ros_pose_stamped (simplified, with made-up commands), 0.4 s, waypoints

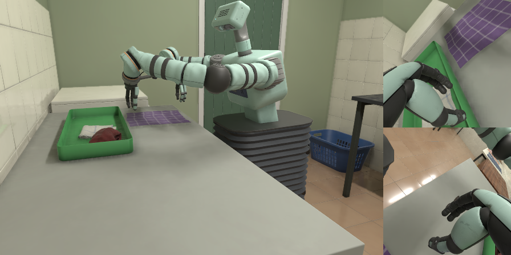R 407 -5 127, 0 0 -100, -11 99 0, 40, tips 12 14 105, 18 66 106, 4 66 106. L 629 101 128, 0 0 -100, -11 99 0, 40, tips 13 -13 104, 18 -65 105, 3 -66 105. Base. Camera 761 1177 346, -31 -91 -28, -95 33 0
right_pose: {position: {x: 0.4070, y: -0.0055, z: 0.1269}, orientation: {x: -0.056, y: 0.998, z: 0.000, w: 0.001}}
right_gripper: {position: 0.0395}
right_thumb: {thumb_x: 0.0123, thumb_y: 0.0136, thumb_z: 0.1045}
right_index: {index_x: 0.0178, index_y: 0.0656, index_z: 0.1057}
right_middle: {middle_x: 0.0035, middle_y: 0.0659, middle_z: 0.1056}
left_pose: {position: {x: 0.6287, y: 0.1012, z: 0.1277}, orientation: {x: -0.057, y: 0.998, z: -0.002, w: 0.001}}
left_gripper: {position: 0.0398}
left_thumb: {thumb_x: 0.0129, thumb_y: -0.0132, thumb_z: 0.1043}
left_index: {index_x: 0.0181, index_y: -0.0650, index_z: 0.1054}
left_middle: {middle_x: 0.0031, middle_y: -0.0660, middle_z: 0.1050}
base: {forward: 0.0000, left: 0.0000, turn_left: 0.000}

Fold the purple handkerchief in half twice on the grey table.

right_pose: {position: {x: 0.4072, y: -0.0040, z: 0.1268}, orientation: {x: -0.056, y: 0.998, z: -0.002, w: 0.001}}
right_thumb: {thumb_x: 0.0125, thumb_y: 0.0142, thumb_z: 0.1045}
right_index: {index_x: 0.0177, index_y: 0.0657, index_z: 0.1057}
right_middle: {middle_x: 0.0035, middle_y: 0.0660, middle_z: 0.1056}
left_pose: {position: {x: 0.6291, y: 0.1025, z: 0.1272}, orientation: {x: -0.057, y: 0.998, z: -0.003, w: 0.000}}
left_gripper: {position: 0.0395}
left_thumb: {thumb_x: 0.0132, thumb_y: -0.0130, thumb_z: 0.1046}
left_index: {index_x: 0.0180, index_y: -0.0651, index_z: 0.1053}
left_middle: {middle_x: 0.0031, middle_y: -0.0661, middle_z: 0.1050}
base: {forward: -0.0091, left: -0.0459, turn_left: -0.054}
